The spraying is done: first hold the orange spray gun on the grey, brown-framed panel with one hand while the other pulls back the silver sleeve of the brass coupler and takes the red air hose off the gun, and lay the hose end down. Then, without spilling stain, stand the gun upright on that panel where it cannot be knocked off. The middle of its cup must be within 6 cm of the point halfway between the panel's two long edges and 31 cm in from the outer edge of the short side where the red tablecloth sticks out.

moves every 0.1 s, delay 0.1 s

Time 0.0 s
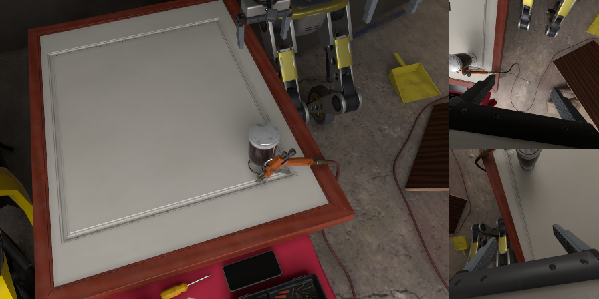C556 R525674451500600500405500470110e468630494 L598650444500600500595500530110e652608490

hold
R500498500 L500498500
R500493500e500493500 L500493500e500493500
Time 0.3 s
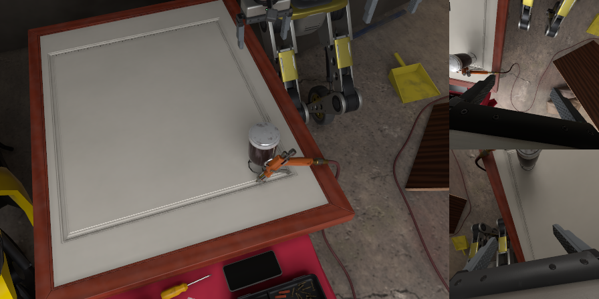C556 R525674451500600500405500470110e468630494 L598650444500600500595500530110e652608490

R500489500e500489500 L500489500e500488500
R500491500e500491500 L500491500e501490500
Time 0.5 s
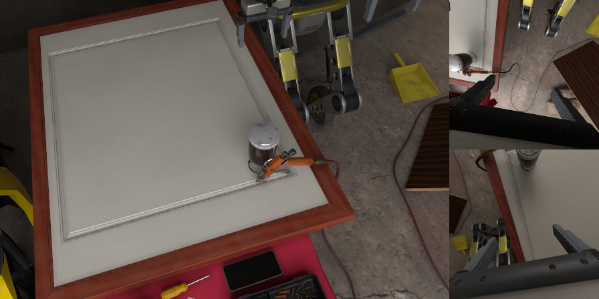C556 R525672451500600500405500470110e468629494 L598648443500600500595500530110e651607490

hold
hold
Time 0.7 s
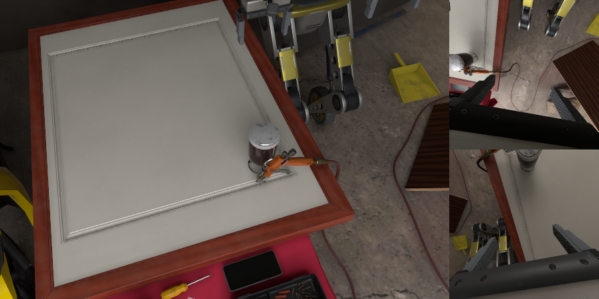C556 R525671451500600500405500470110e468626494 L598646444500600500595500530110e652605490

hold
R500500500
hold
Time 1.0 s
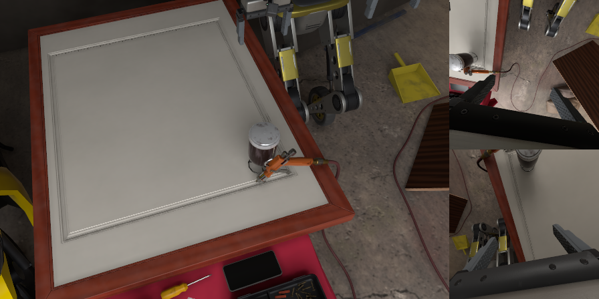C556 R525671451500600500405500470110e468626494 L598646444500600500595500530110e652605490

Re499506497
Re497516492
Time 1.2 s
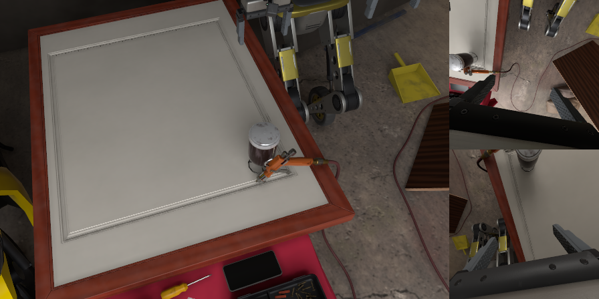C556 R525671451500600500405500470110e468626494 L598646444500600500595500530110e652605490

Re497522488
Re498521489
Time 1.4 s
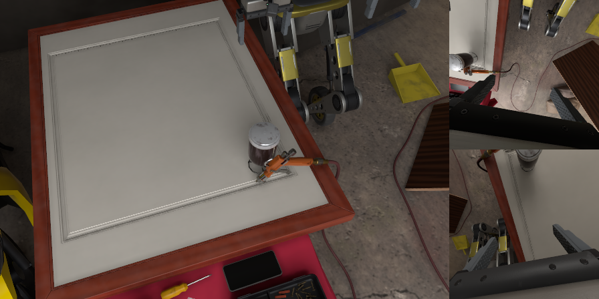C556 R525671451500600500405500470110e468629493 L598646444500600500595500530110e652605490

Re499517491
Re500514492
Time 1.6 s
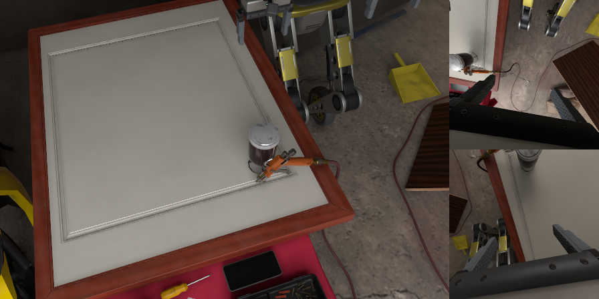C556 R525671451500600500405500470110e467634490 L598646443500600500595500530110e652605490

Re500511494
Re500510495
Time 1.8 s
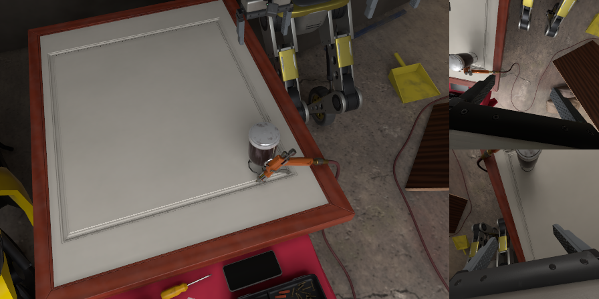C556 R525671451500600500405500470110e467637488 L598646444500600500595500530110e652605490

hold
Re501506496
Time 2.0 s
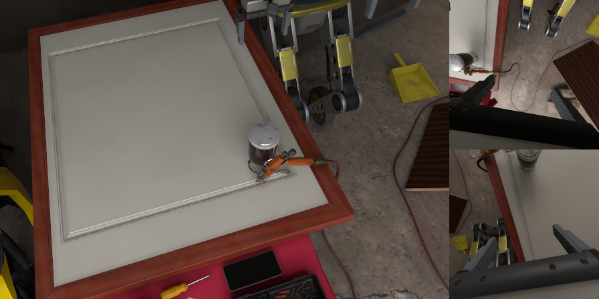C556 R525671451500600500405500470110e467639487 L598646443500600500595500530110e652605490

hold
Re501506496
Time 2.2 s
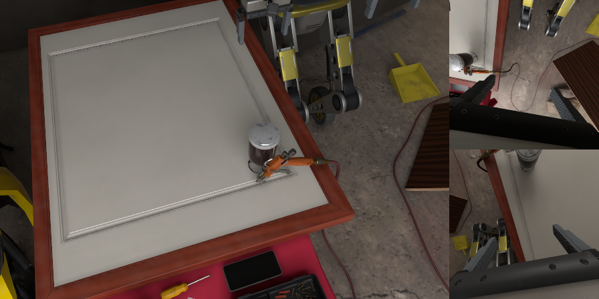C556 R525671451500600500405500470110e467641486 L598646443500600500595500530110e652605490

hold
hold
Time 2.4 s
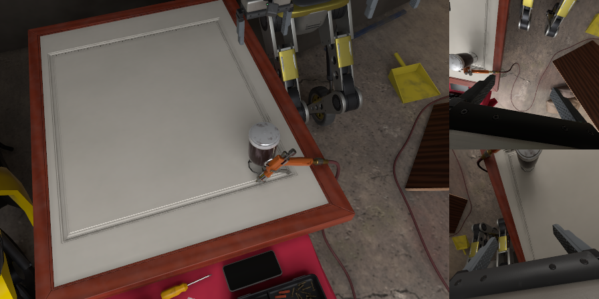C556 R525671451500600500405500470110e467642486 L598646444500600500595500530110e652605490

Re501504497
R500501498499500499492 L500502500500499501460
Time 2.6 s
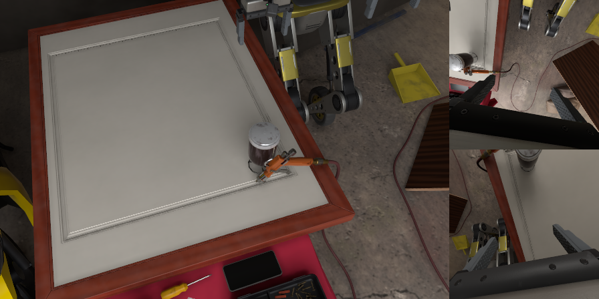C556 R525671451500600500405500470110e468642486 L598646444500600500595500530110e652605490

R498505495496500499500 L499507499501497502460
R497509489491499497500 L498514499503493505460
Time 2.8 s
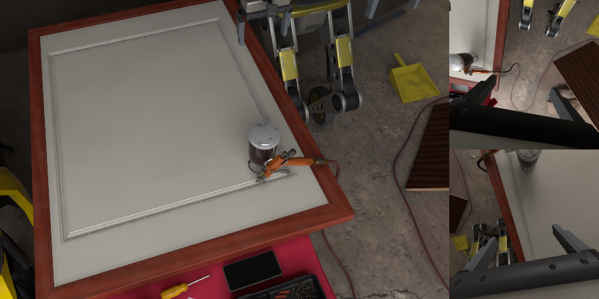C556 R524672450501600497405500470102e467644486 L598647443499600500595501532075e652605490

R495515483486499495500 L497522499504490507475
R492520477481499494500 L496529498505486510500
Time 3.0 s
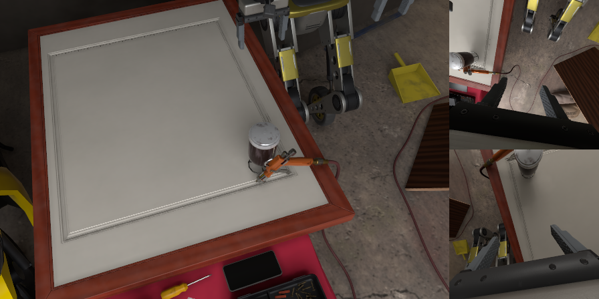C556 R524674447503600491405500469102e467646487 L598650443495600502593504537052e653606489

R490524472477499493500e493541531 L494536497507482513500
R490526468474499491500e495546541 L494542496508480515500
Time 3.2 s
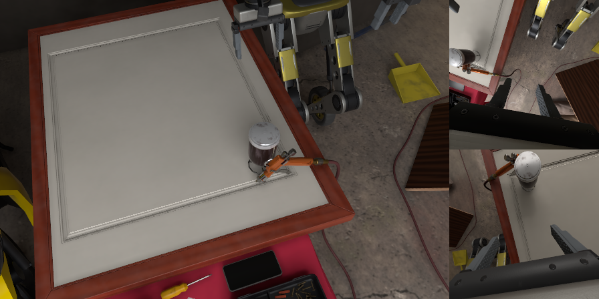C556 R522678442508597476405500469102e465654491 L597657443487599505588509547050e657610488

R489527466472500490500 L493544495508479516500
R488527466471500490500 L493544495509478516500e525528495
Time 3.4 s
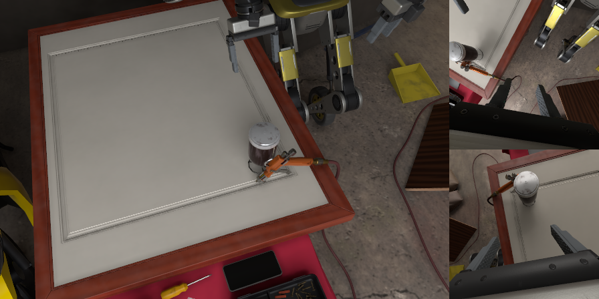C556 R520684435515590458405501468102e464663500 L595667442474596508578516561050e662615486

R488526466470499491500e512542552 L493544494509478516500e524529496
R488525469472499491500e515535547 L494543494508479516500e523530498
